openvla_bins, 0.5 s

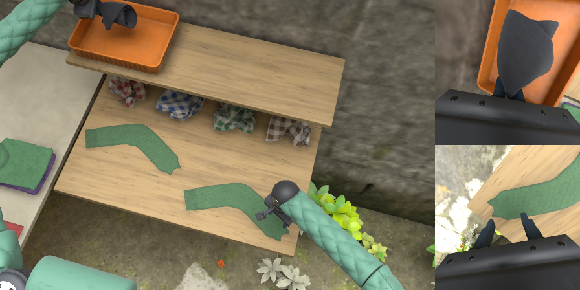R 207 247 1703, 0 47 88, -68 -65 34, 56. L -369 -431 1616, 29 12 95, -17 98 -7, 9. Base. Camera 1705, 1 -46 -89

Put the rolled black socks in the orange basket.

128 128 128 128 128 128 129 129 127 138 130 128 127 13 128 128 128
